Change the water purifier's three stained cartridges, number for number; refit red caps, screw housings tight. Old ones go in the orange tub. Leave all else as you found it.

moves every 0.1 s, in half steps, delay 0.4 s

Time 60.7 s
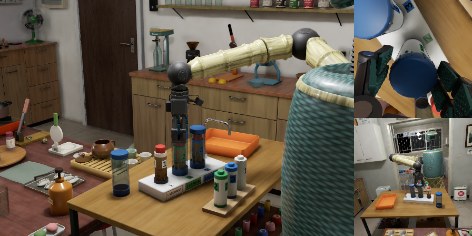C516 R501628637500600500490500401071e617550664

R500500500502600500500
R500500500500602500500
R500498498500602500500
R500498498500600498500
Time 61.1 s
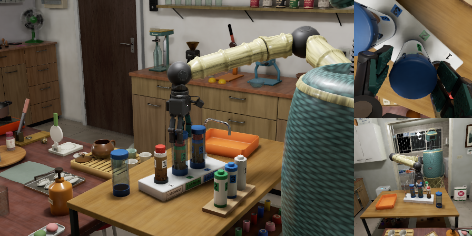C516 R501628637500600500461500408071e616547663

R498498500500600500500
R498500500500602500500
R500500500500604500500
R500500500500604500500
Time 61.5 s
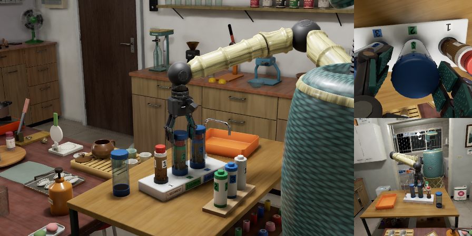C516 R501628637500600500405500470071e616541661

R500498498500606500500
R500498498500606498500
R500498500502606498500
R498500500502606500500
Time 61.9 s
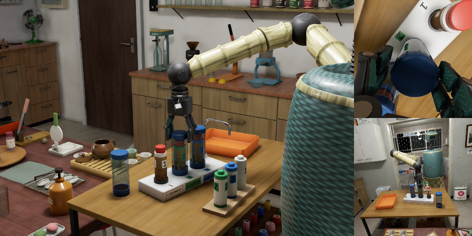C516 R501628637500600500411500545071e614535658

R498500500500606500500
R500500500500606500500
R500498500500606500500
R500498498500606500500
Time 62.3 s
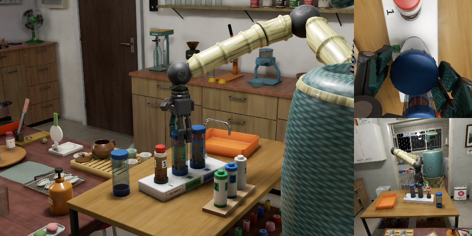C516 R501628637500600500472500596071e612527654

R500498500500606498500
R498498500500606498500
R498500500502606500500
R500498498502606500500
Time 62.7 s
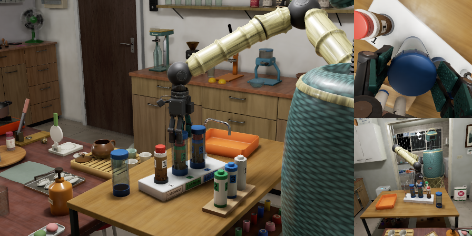C516 R501628637500600500549500587071e609519649

R500498498500606500500
R500498500500606498500
R498500500500606498500
R498500500502606500500
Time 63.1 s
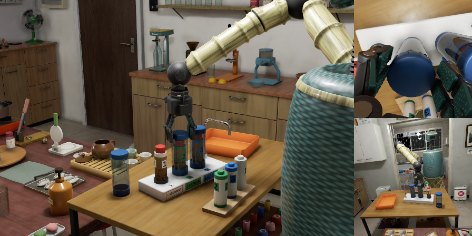C516 R501628637500600500597500524071e605510641

R500498500502598500500
R500496500500560500500
R500498500500520500500
hold
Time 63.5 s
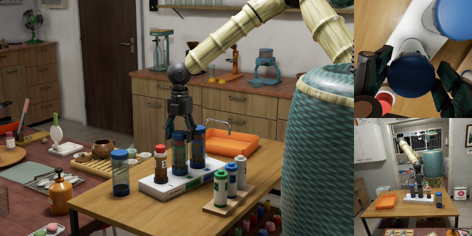C516 R501628637500600500584500446071e598501631

R500502500500498500460
R500500498500498500460
R500500498500500500460
R500500500500500500460
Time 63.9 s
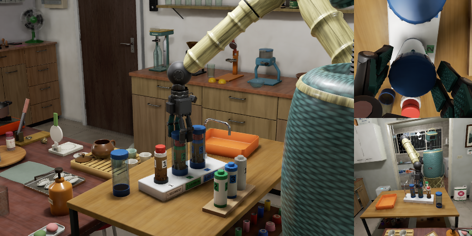C516 R501628637500600500550500413071e594495623

R500500500500492500490
R500500498500454500490
R500500498500416500490
R500500498500398500500e532538553
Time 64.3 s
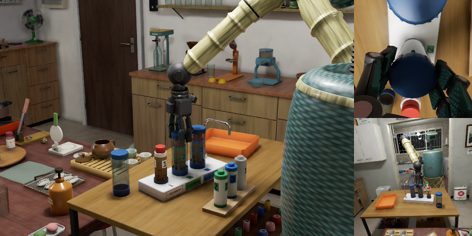C516 R501628637500600500550500414060e594495623

R502500498498392500500
R503500496498392500500
R503500496498394500500
R505500497498392500500
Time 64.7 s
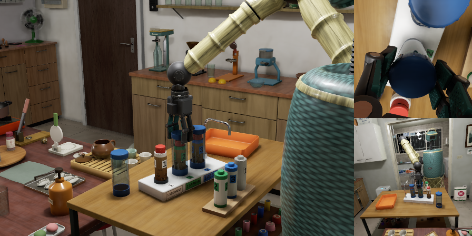C516 R501628637500600500576500435060e597499628

R505500497498392500500
R505500497498392498500
R507500497498392498500e520544534
R507500497498394498500
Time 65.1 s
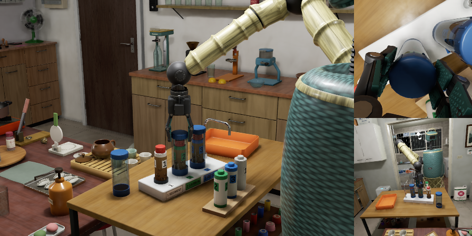C516 R500628637500600501600500509060e604508640

R507500497498392498500
R508500500498394498500
R508500500498392498500
R508500500498392498500
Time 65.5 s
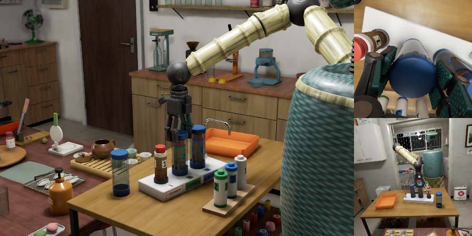C516 R500628637499600501562500578060e609518648

R508500502498392498500
R508500502498394498500
R508500502498394498500
R507500503498392498500
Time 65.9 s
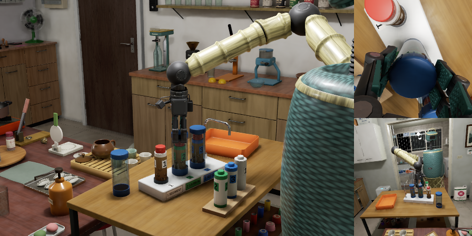C516 R500628637499600500486499599060e612527654

R506500503498394498500
R506500503500396498500
R506498503500396498500
R503498505500398498500
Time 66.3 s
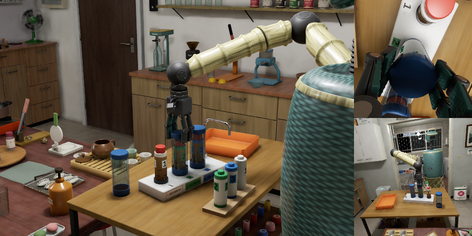C516 R500627636499600500419499558060e614535658

R504498503500398498500
R504498503500398500500
R502498502500398500500
R502498502500398500500
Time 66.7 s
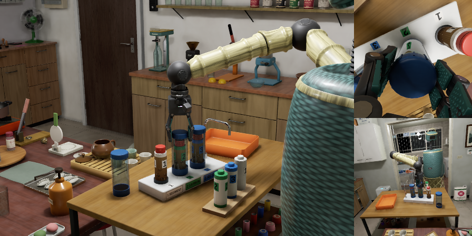C516 R500627636499600500401499483060e616542661

R502498502500398500500
R502498500500426500500
R500498500500468500500
hold
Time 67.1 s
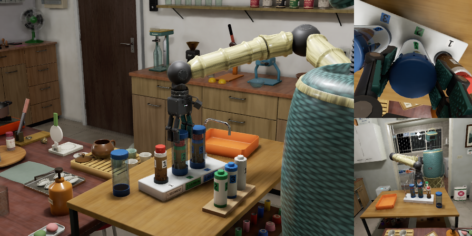C516 R501627637500600500441500419060e616547663

hold
R500498500500500500510
hold
R500500498
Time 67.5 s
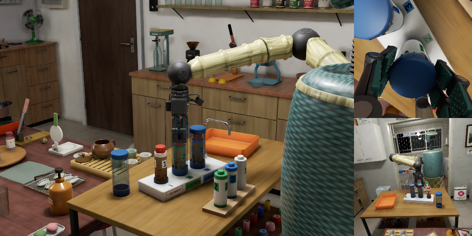C516 R501627637500600500490500401060e617550664

hold
R500500498500510500500
R500500500500546500500
R500500500500582498500
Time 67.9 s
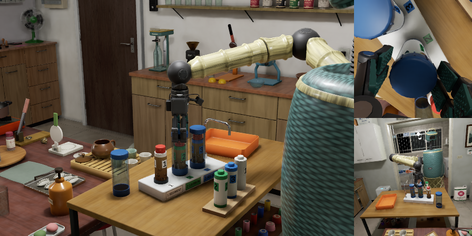C516 R501627637500600500490500400070e617550664

R500498500500600498500
R498498500500604500500
R498500498500604500500
R500500500500604500500
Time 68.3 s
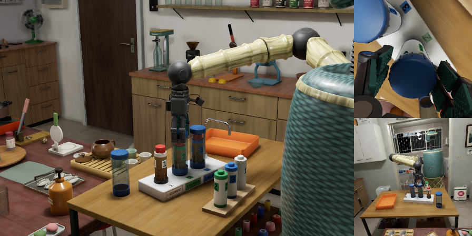C516 R501627637500600500476500403070e617549664

R500500500502604500500
R500498498500604498500
R500498498500606500500e496478491
R500498500502604500500
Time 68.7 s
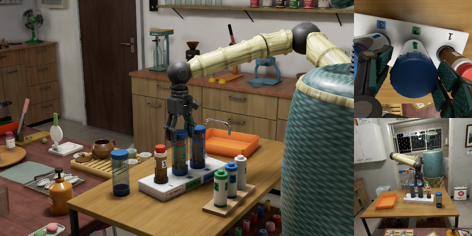C516 R501627637500600500415500448070e616544662

R500500500500604500500
R498500500500604500500
R498498500500606500500
R500498498500606500500
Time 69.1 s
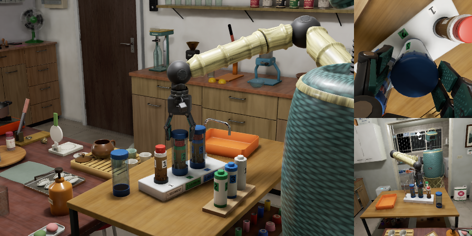C516 R501627637500600500403500525070e615538659

R500498500500604498500
R500500500500604498500
R498500498502604500500
R500500498502608500500
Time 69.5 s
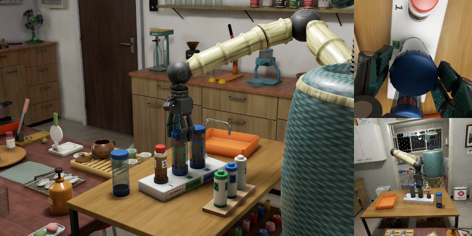C516 R501627637500600500450500587070e613531656

R500498500500608500500
R500498500500608500500
R500498500500612500500
R498498498500610500500
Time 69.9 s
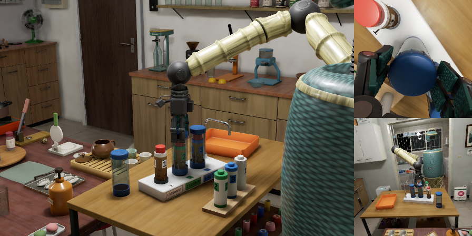C516 R501627637500600500527500596070e611523651

R498498498500610498500e471448452
R500500500500610498500
R498498500502610498500
R500498500502610500500
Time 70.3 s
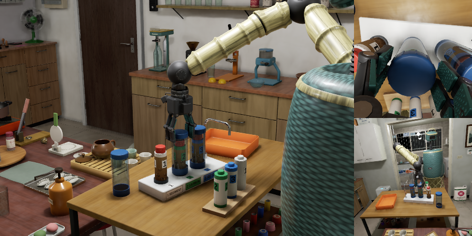C516 R501627637500600500590500544070e607514645

R500498500500598500500
R500498500500556500500
hold
hold
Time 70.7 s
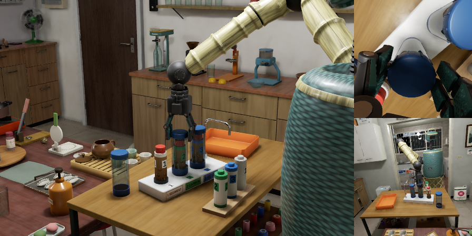C516 R501627637500600500593500463070e601503634

R502502500500498500460
R500500498500500500460
R500500498500500498460
R500500498500500498490
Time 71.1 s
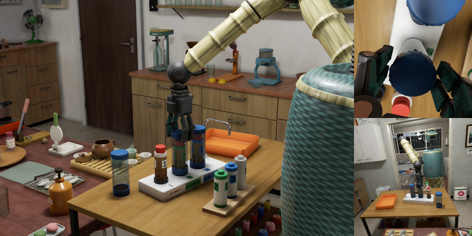C516 R500627637500600500567500426070e597498627

R500500498500486500490
R500500498500444500490
R500500498498406500500
R501500496498392500500
